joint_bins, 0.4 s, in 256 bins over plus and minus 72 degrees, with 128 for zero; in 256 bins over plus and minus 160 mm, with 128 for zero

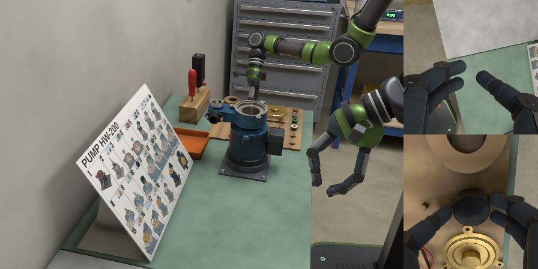R joints 32 13 75 37 -103 71, 484 -399 26, 0 0 -100, -17 -99 0, 45, tips 0 -31 146, 12 31 147, -12 31 147. L joints 49 -6 138 43 -92 115, 399 456 293, 34 25 -91, 87 -45 20, 13, tips 0 15 145, 12 -14 147, -12 -15 147. Torso joints 723. Base. Camera 590 1042 740, 5 -85 -52, -100 -7 2

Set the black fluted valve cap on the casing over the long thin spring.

128 128 127 128 129 127 46 128 140 125 128 119 126 128 119 126 128 128 128 128 128 128 25 128 128 128 128 128 128 128 128 128 128 128 128 128
